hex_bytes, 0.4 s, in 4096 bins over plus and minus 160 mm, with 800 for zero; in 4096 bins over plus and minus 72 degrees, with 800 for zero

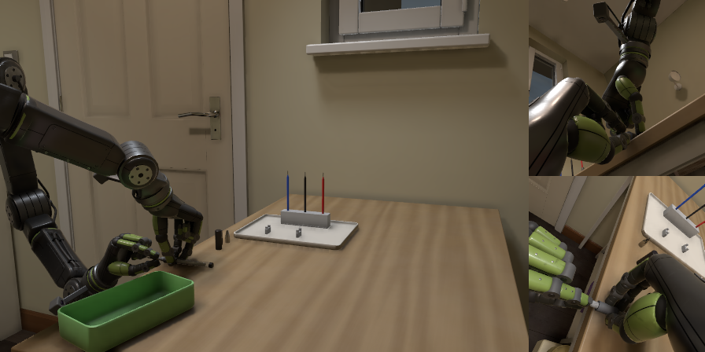R -178 303 859, -1 100 1, 50 0 87, 5, tips 12 34 124, 21 54 125, 4 55 124, -11 43 56, -22 42 51. L -224 310 872, 94 -1 -34, 1 100 0, 0, tips 15 -38 124, 16 -53 126, 6 -43 68, -10 -40 60, -21 -39 55. Base. Camera 317, 0 17 99, 100 2 0

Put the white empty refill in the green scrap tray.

800800800800800800FFF8008008008008008008008008008008008008008008007FD7FD705800800800FFF8008008008008008008008007E88017F47F67F97ED7E6800800800
